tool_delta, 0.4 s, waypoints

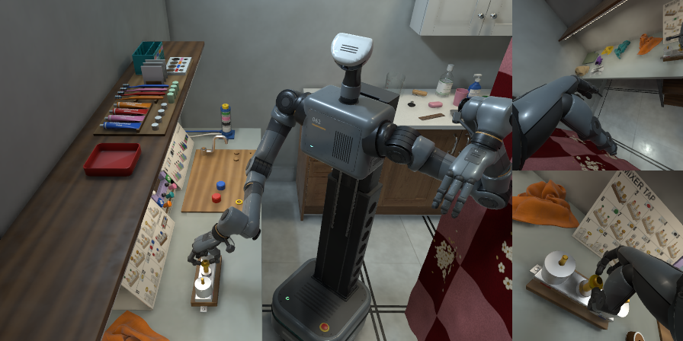R -178 1058 879, 0 100 -1, -100 0 2, 15, tips 18 25 108, 26 67 109, 6 45 63, -14 43 56. L 486 613 724, 0 100 0, 69 0 72, 96, tips 17 13 122, 29 -106 123, 6 -107 125, -18 -107 121. Base. Camera 1158, 0 60 80, 100 0 0

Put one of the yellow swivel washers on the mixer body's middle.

R501499517500500500485t500504499i499495498m500500500r500500500 L500500500 B500500500
